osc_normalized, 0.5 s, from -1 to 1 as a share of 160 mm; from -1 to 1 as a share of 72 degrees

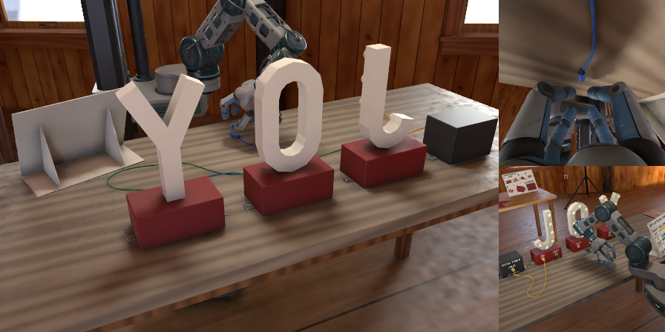R 228 -353 66, -45 51 -73, -87 -8 48, 35, tips 0 -27 158, 27 0 158, 0 27 157, -27 0 157. Base. Camera 58 -1667 599, 14 87 -47, 98 -17 -3

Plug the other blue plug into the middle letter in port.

[0.007, -0.004, -0.161, 0.020, 0.012, -0.007, 0.56, 0.000, 0.000, 0.000, 0.000, 0.000, 0.000, 0.000, 0.000, 0.000, 0.000, 0.000, 0.000, 0.000, 0.000, 0.000]
